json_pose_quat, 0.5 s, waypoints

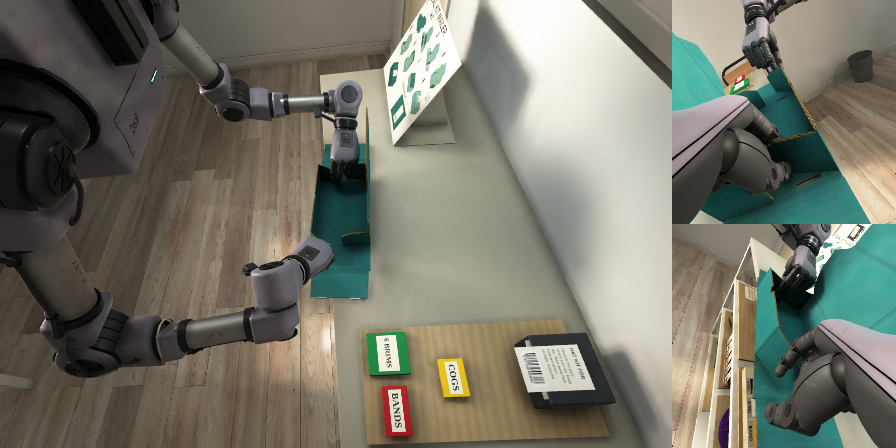R 301 -125 847, 4 13 -99, 49 86 13, 18, tips 15 24 124, 22 69 125, 5 44 74, -11 40 66, -27 37 59. L 370 155 828, -18 -18 -97, 5 98 -19, 0, tips 10 -46 122, 21 -53 126, 5 -45 63, -12 -43 56, -28 -40 49. Base. Camera 389 -488 1559, -3 55 -83, 100 -6 -8
{"right": {"position": [0.301, -0.125, 0.847], "rotation": [0.003, 0.253, 0.965, 0.069], "gripper": 0.018, "thumb": [0.015, 0.024, 0.124], "index": [0.022, 0.069, 0.125], "middle": [0.005, 0.044, 0.074], "ring": [-0.011, 0.040, 0.066], "little": [-0.027, 0.037, 0.059]}, "left": {"position": [0.370, 0.155, 0.828], "rotation": [0.088, -0.032, -0.991, 0.093], "gripper": 0.000, "thumb": [0.010, -0.046, 0.122], "index": [0.021, -0.053, 0.126], "middle": [0.005, -0.045, 0.063], "ring": [-0.012, -0.043, 0.056], "little": [-0.028, -0.040, 0.049]}, "base": [0.000, 0.000, 0.000]}

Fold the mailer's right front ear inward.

{"right": {"position": [0.340, -0.087, 0.845], "rotation": [0.004, 0.211, 0.975, 0.069], "thumb": [0.015, 0.024, 0.125]}, "left": {"position": [0.366, 0.157, 0.817], "rotation": [0.103, -0.032, -0.990, 0.090], "thumb": [0.017, -0.058, 0.117], "index": [0.019, -0.034, 0.117], "little": [-0.027, -0.040, 0.051]}}
